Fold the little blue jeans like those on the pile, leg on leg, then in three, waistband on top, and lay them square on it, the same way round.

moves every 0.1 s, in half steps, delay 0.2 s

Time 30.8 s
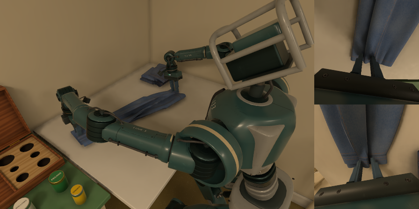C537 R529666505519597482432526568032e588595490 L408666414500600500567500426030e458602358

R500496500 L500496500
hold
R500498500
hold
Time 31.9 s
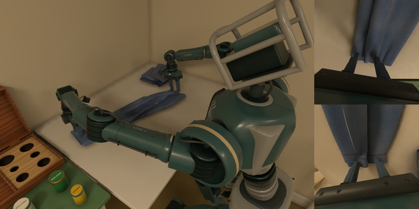C537 R529665505518597483432525569044e589594490 L408666414499600500567501426045e458601357

R506498497518500517500 L505496493510500512500
R505498495521502523500 L507496493513500514500
R505498495523502524500 L505496495515500515500e491478443
R504500497523500522500e553486502 L505498495515500515500
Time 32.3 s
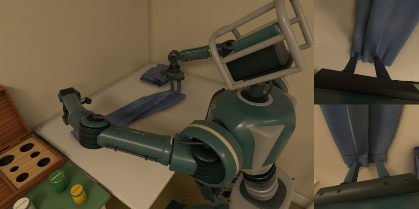C537 R530664505509599492430512570044e595592491 L409665413493600506567509426045e456599350

R502502498521500523500 L503500495515500515500
R500502498521500523500 L502500498515500513500
R500502498518500521500 L502500500514500511500
R500502500513500516500 L502500500510500510500
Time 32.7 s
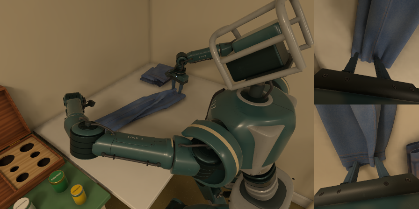C537 R530665504492599508430488571044e606590492 L410665412482597517565525428045e455596338

R500502500510500510500 L500502500505500507500
R498502502 L496502503503500504500
R497502505 L494502503
R492500510 L491500508
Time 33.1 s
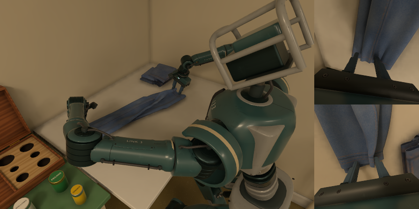C537 R530665504481597518432474569044e613590492 L410665412475594523563533430045e454596333

R488500512 L490498514502500502500
R487500515 L487500517
R483502518e482496499 L485500517502500502500
R483502518 L483500518
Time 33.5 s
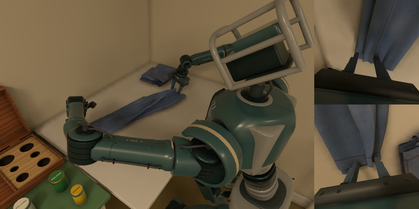C537 R528665506481597518432474569044e611590492 L408665414474594524563535430045e454596335

R483500518 L483500519502500502500
R483500518 L483500519
R483502518500500502493 L485500519501500504500
R485502515 L483500518
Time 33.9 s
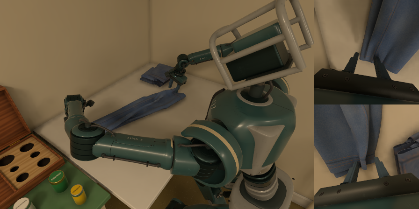C537 R525665510482597518432474569044e608590492 L405665417474593525562536431045e455597338

R487502515500500500494 L483500518502500502500
R489502514 L483500518502500502500
R489502514500500500495 L485500517502500502500
R486502513 L485500519502500502500
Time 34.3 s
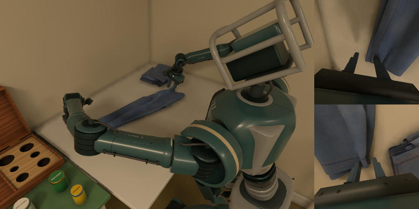C537 R521666513481597518432474569033e604591492 L401665422472593526562538431045e455599344

R486502513500500500496 L483500518
R488502512 L485500517500500502500
R490502512 L487500515500500502500
R493502507 L490500510502500502500
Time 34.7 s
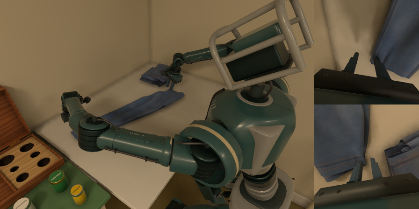C537 R519666515481597517432475569024e601592492 L398665425472592527561539431045e456600348

R495502505 L493500505
L496498503500500502500
hold
L500500500
